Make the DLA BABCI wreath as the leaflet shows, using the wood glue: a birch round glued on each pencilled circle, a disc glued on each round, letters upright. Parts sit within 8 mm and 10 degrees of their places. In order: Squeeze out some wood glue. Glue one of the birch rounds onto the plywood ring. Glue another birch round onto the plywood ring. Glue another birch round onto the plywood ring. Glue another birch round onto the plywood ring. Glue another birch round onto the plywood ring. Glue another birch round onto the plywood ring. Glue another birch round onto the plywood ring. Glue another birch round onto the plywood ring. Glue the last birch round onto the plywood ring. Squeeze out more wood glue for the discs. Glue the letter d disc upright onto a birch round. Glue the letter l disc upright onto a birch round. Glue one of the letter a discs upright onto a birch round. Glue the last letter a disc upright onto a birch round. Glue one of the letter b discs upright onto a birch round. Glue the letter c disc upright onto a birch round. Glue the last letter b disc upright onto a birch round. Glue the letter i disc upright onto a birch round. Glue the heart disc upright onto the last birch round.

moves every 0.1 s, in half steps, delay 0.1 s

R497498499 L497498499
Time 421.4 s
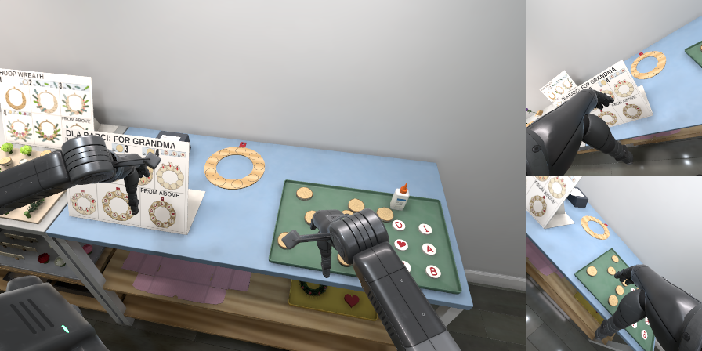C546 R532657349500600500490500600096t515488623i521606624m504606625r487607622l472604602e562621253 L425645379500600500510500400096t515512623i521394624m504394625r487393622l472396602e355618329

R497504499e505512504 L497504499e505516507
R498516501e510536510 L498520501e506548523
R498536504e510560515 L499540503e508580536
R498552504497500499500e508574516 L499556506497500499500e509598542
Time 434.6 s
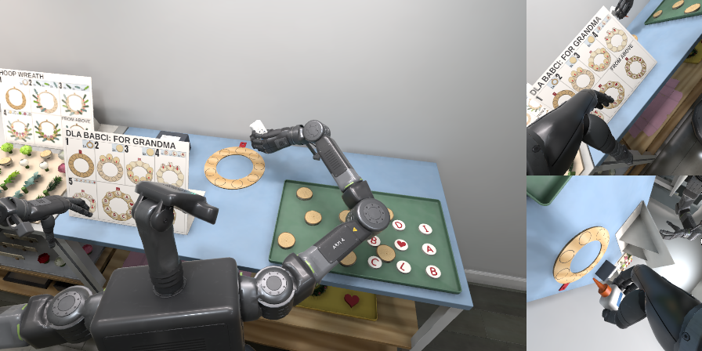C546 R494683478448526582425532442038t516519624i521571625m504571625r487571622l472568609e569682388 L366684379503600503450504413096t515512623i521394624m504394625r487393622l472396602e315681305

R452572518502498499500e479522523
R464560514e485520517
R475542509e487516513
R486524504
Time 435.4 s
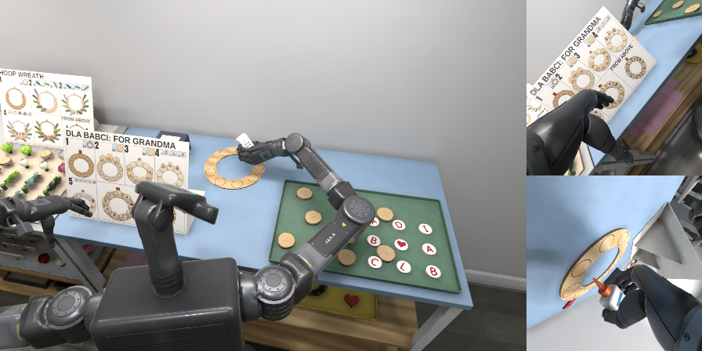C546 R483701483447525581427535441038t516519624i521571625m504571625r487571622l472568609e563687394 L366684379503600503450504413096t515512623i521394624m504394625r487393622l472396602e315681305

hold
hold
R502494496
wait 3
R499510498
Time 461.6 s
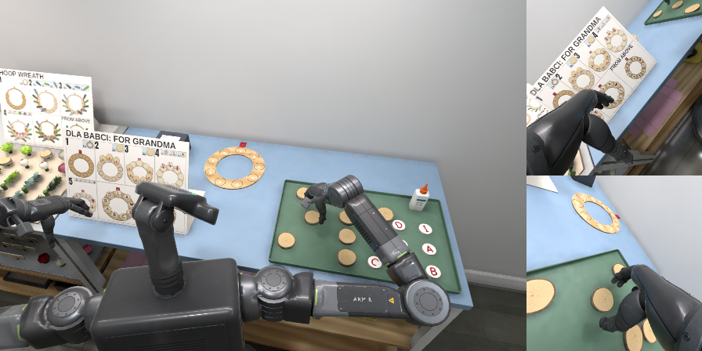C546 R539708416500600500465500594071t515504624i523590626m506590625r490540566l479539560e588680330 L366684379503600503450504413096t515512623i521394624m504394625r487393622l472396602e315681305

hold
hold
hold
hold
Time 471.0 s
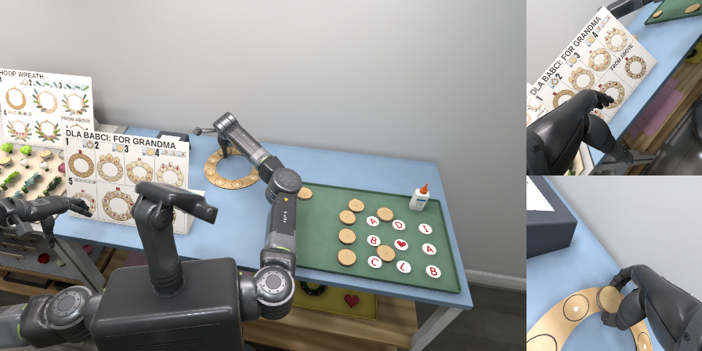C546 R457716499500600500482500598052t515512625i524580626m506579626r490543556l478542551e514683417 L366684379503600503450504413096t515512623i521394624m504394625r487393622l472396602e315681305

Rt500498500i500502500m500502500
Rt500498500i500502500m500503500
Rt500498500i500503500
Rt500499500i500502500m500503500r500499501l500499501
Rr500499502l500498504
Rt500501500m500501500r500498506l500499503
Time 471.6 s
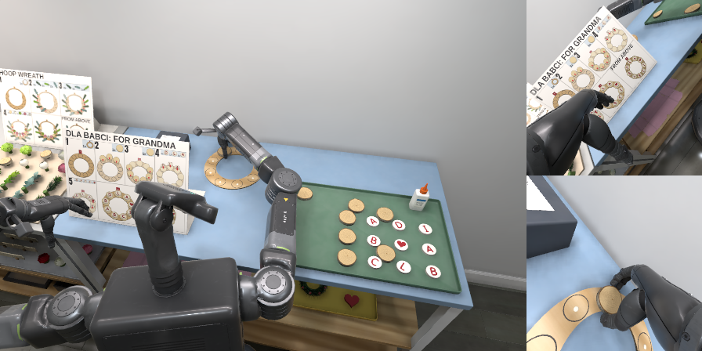C546 R457716499500600500482500598058t515510625i524583626m507583626r490542556l478541552e513683417 L366684379503600503450504413096t515512623i521394624m504394625r487393622l472396602e315681305

Rr500499504l501498503
Rr500499507l501498503
Rr500499505
Rr500499503
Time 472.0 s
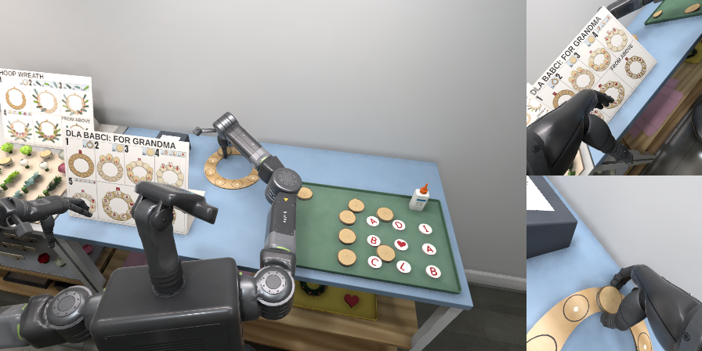C546 R457716499500600500482500598058t515510625i524583625m507583626r490541563l479538557e513683417 L366684379503600503450504413096t515512623i521394624m504394625r487393622l472396602e315681305

R503490498r500500501l500500501e497488499
R503476498r500500501
R510456494t500497500i500504500m500503500l501501501
R519442485
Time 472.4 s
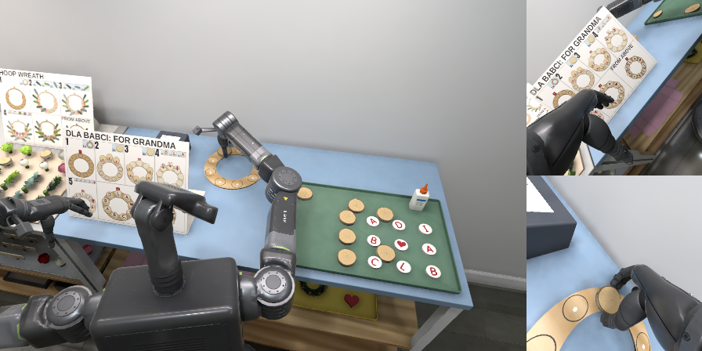C546 R457713499500600500482500598058t515510625i524583626m507583626r490540566l478538558e514680417 L366684379503600503450504413096t515512623i521394624m504394625r487393622l472396602e315681305

R547442470t500497500l500501501
R582460450
R614484433l500500501
R627496424e638514453
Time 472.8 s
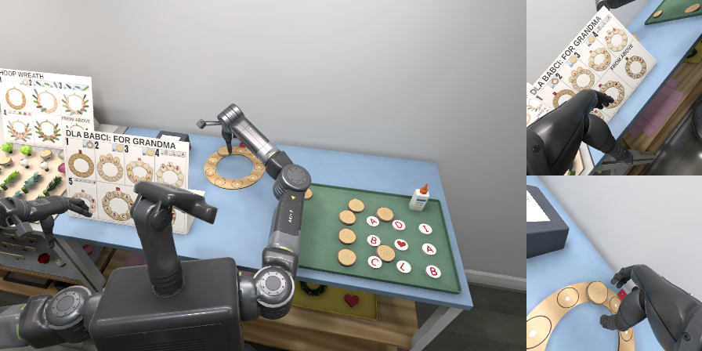C546 R465705495500600500482500598064t515508625i524587626m507586626r490540566l479539559e523678415 L366685379503600503450504413096t515512623i521394624m504394625r487393622l472396602e315681305

R629500423e632512443
R626500423e623512432
R626500423e612514427
R628498422e606512417
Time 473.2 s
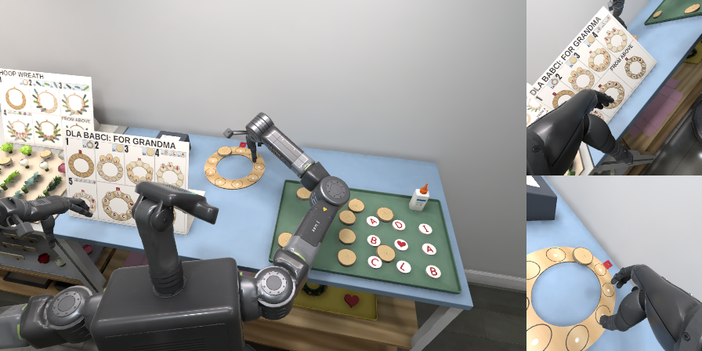C546 R490705481500600501482499598065t515507625i524587625m507586626r490540566l479539559e549681405 L366684379503600503450504413096t515512623i521394624m504394625r487393622l472396602e315681305

R628500422e599510406
R628500422
R628498422
R627500424
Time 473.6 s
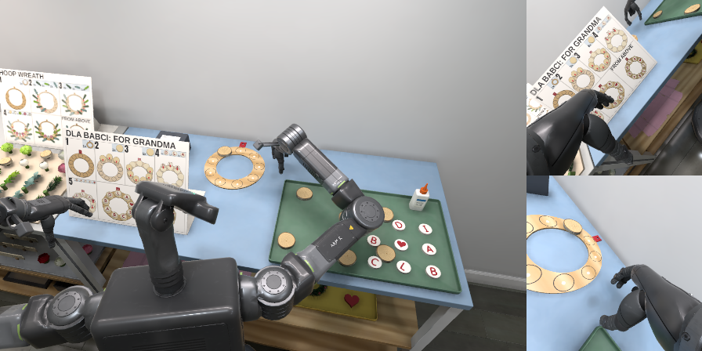C546 R514704466500600501482499598065t515507625i524587625m507586626r490540566l479539559e569683388 L366684379503600503450504413096t515512623i521394624m504394625r487393622l472396602e315681305

R627498424
R626498423
R626500423
R626502423
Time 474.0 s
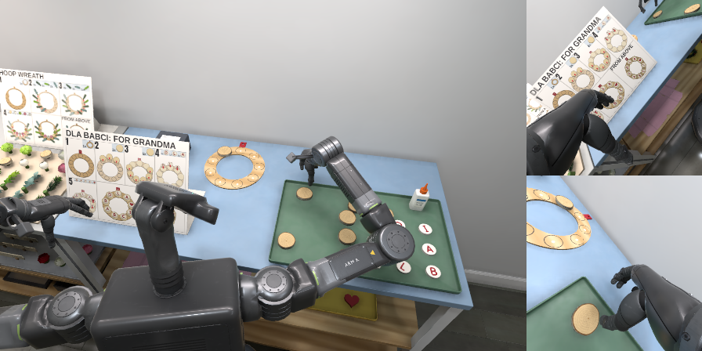C546 R539705452500600500482500598065t515507625i524587625m507586626r490540566l479539559e582684366 L366684379503600503450504413096t515512623i521394624m504394625r487393622l472396602e315681305

R619506427
R614510430
R599512440e507496417
R582512450e502500432
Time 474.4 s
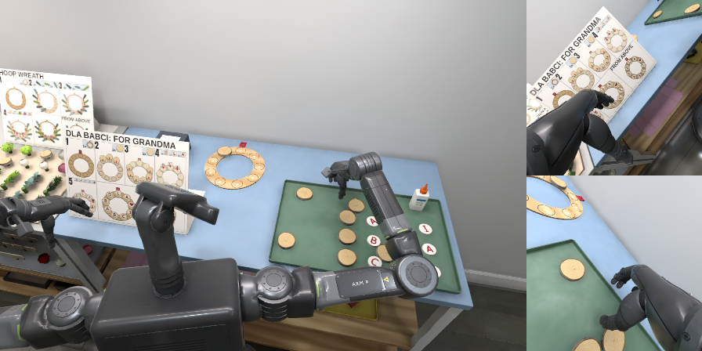C546 R563706438500600500482500598065t515507625i524587625m507586626r490540566l479539559e588682343 L366684379503600503450504413096t515512623i521394624m504394625r487393622l472396602e315681305

R561510462e500502455
R542506473
R524502485
R510500494
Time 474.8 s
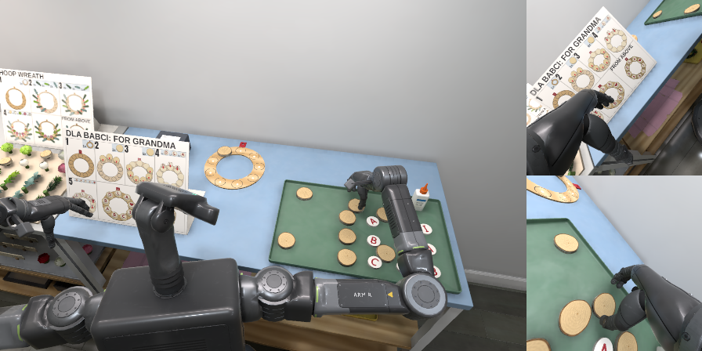C546 R576708431500600500482500598065t515507625i524587625m507586626r490540566l479539559e588682333 L366684379503600503450504413096t515512623i521394624m504394625r487393622l472396602e315681305

hold
hold
R499498498
hold
R497498499
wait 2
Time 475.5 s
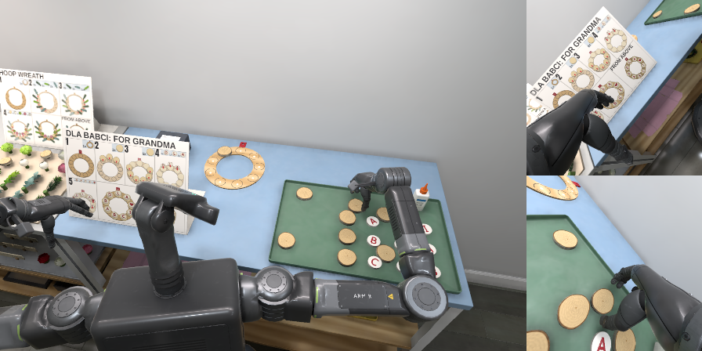C546 R577709430500600500482500598065t515507625i524587625m507586626r490540566l479539559e588682332 L366684379503600503450504413096t515512623i521394624m504394625r487393622l472396602e315681305

R497498499
hold
hold
R497510499
R497522499
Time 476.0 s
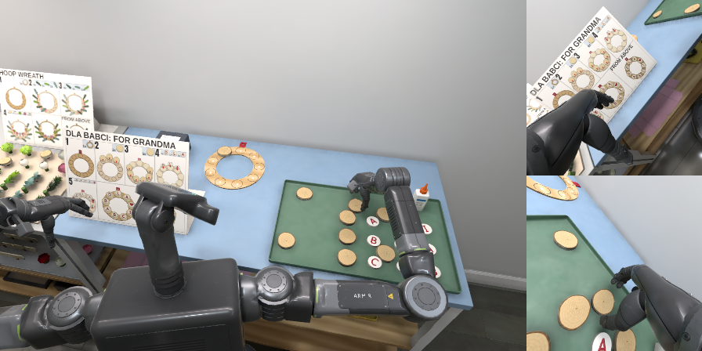C546 R577709430500600500482500598065t515507625i524587625m507586626r490540566l479539559e588682332 L366684379503600503450504413096t515512623i521394624m504394625r487393622l472396602e315681305

R497530499
R497528499
R499522498
R499516498t500502500i500498500m500497500
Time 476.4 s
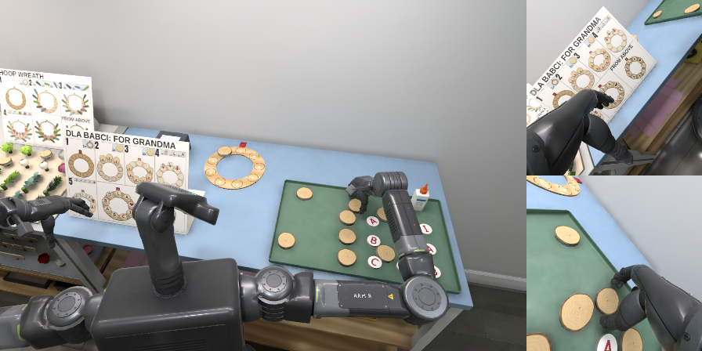C546 R577715430500600500482500598065t515507625i524587625m507586626r490540566l479539559e588682331 L366684379503600503450504413096t515512623i521394624m504394625r487393622l472396602e315681305

Rt500504500i500495500m500495500
Rt500504500m500495500
Rt500504500i500495500m500495500
Rt500504500i500495500m500495500
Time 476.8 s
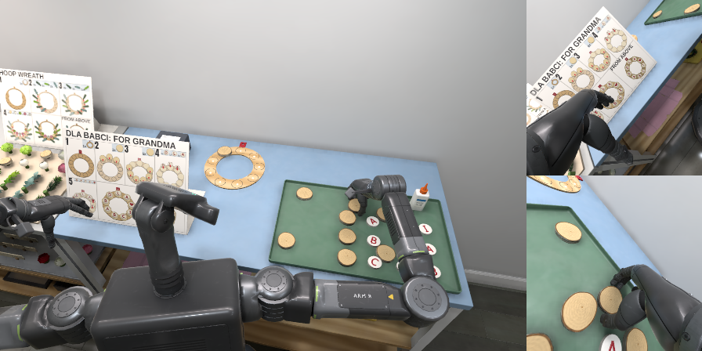C546 R577716430500600500482500598057t515510625i524583626m507582626r490540566l479539559e588682330 L366684379503600503450504413096t515512623i521394624m504394625r487393622l472396602e315681305

Rt500504500i500495500m500494500
Rt500499500i500495500m500499500
Rt500502500i500499500m500499499
Rt500508500i499498500m500497499r500500498l500500499
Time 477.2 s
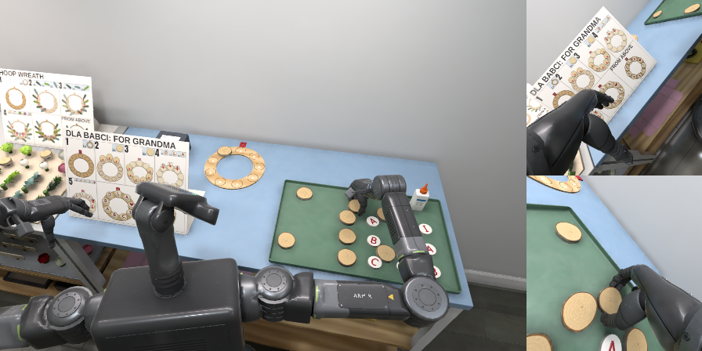C546 R577716430500600500482500598053t515510625i524578626m507578626r490540566l479539559e588682330 L366684379503600503450504413096t515512623i521394624m504394625r487393622l472396602e315681305

Rt500513499i499497500m500495499r500500497l501500497
Rt501513499i499495499r500500497
Ri500493499m500493499r500500497l501501497
Rt501512499r500500497
Rr500500497l500500498
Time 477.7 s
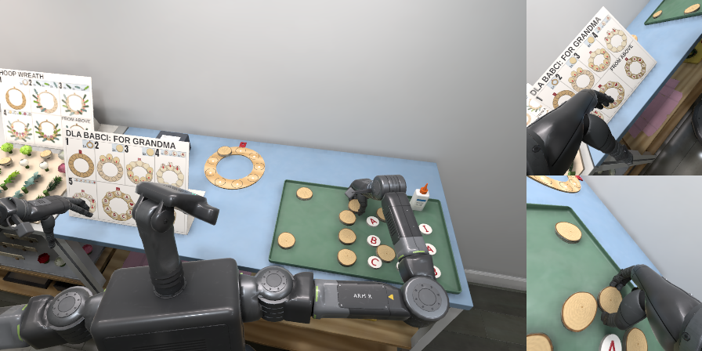C546 R577716430500600500482500598051t515513625i524578625m507578626r490540562l479539556e588682330 L366684379503600503450504413096t515512623i521394624m504394625r487393622l472396602e315681305

Ri499494499r500500497l500500498
hold
R500490500r500501497l500501498
R500476500
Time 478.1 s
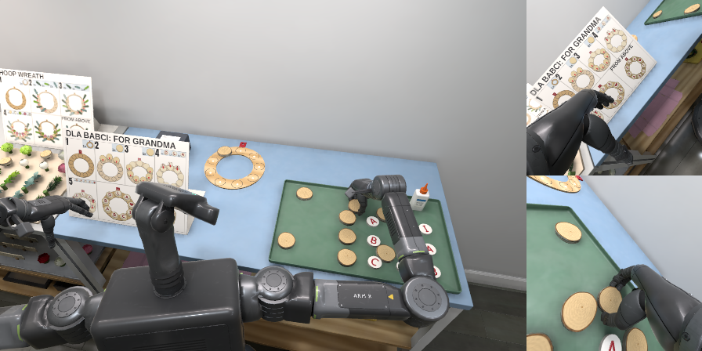C546 R577716430500600500482500598050t515513625i524578625m507578626r490540559l479540553e588682330 L366684379503600503450504413096t515512623i521394624m504394625r487393622l472396602e315681305

R492458505500502500500
R478440514r499501499l500501499
R450444534500506500500
R420464557500510500500
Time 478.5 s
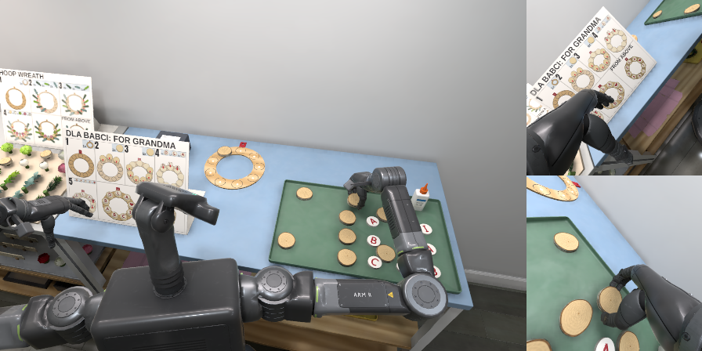C546 R574708432500600500483500598050t516513625i524578625m507578626r490541557l478541552e588682333 L366684379502600503450504413096t515512623i521394624m504394625r487393622l472396602e315681305

R393488575500512500500t500513498r500501499l500501499
R383496584500514500500
R378498584500514500500
R379496586502514499500e464506630
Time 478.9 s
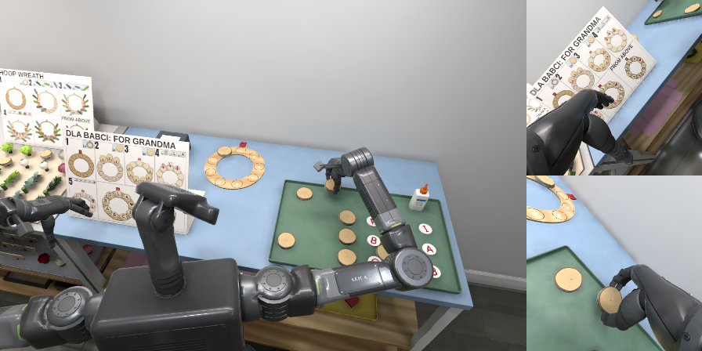C546 R554705446500600500491500600050t515513624i524578625m507578626r490542556l478542551e587683351 L366684379502600503450504413096t515512623i521394624m504394625r487393622l472396602e315681305

R378498584502514499500e450502631
R381496585502514499500e442498625
R378498584500514500500
R380498583500514500500
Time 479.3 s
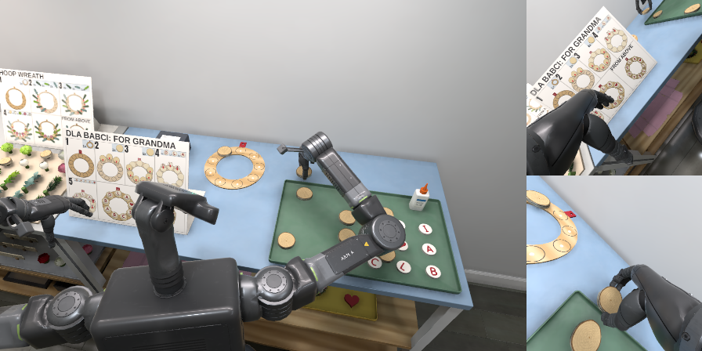C546 R528705464500600500502500600050t515513624i524578625m507578626r490542556l478542551e574684382 L366684379502600503450504413096t515512623i521394624m504394625r487393622l472396602e315681305

R378498584500514500500
R380498583502514499500
R382498582502514499500e388484592
R380500583503512501500e380482583
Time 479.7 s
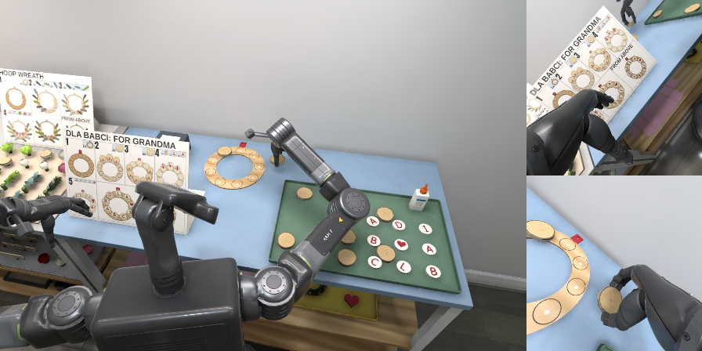C546 R507705478500600499510501599050t515513624i524578625m507578626r490542556l478542551e559683398 L366684379503600503450504413096t515512623i521394624m504394625r487393622l472396602e315681305

R386504582503510501500e375484572
R394510576502506499500e375490557
R406510569502504499500e383490543
R422510556
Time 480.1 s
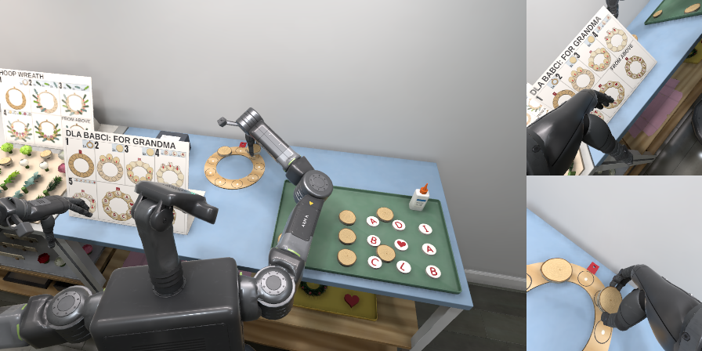C546 R484707494500600499516501599050t515513624i524578625m507578626r490542556l478542551e535680412 L366684379503600503450504413096t515512623i521394624m504394625r487393622l472396602e315681305

R443510541
R465506527503500501500
R482504516
hold
